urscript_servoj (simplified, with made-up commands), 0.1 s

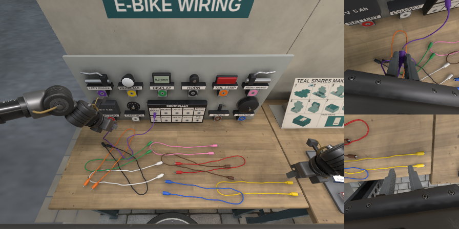R joints 8 77 -30 118 -70 -24 -68, 324 -490 954, 10 1 -99, 10 -99 0, 28. L joints 72 50 -94 107 -53 -27 -70, 541 280 983, 37 -17 -91, -45 -90 -2, 14. Torso joints 905. Base. Head 0 52. Camera 126 0 1595, 62 0 -78, 0 -100 0
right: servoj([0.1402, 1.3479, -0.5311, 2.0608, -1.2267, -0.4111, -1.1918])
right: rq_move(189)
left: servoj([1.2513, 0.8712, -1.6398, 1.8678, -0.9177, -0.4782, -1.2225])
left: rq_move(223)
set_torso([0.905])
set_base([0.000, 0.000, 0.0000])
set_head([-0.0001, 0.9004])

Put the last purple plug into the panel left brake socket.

right: servoj([0.1396, 1.3487, -0.5310, 2.0618, -1.2260, -0.4112, -1.1913])
left: servoj([1.3035, 0.9187, -1.5778, 1.8452, -0.9400, -0.4978, -1.0685])
left: rq_move(255)
set_base([0.000, 0.000, 0.0001])
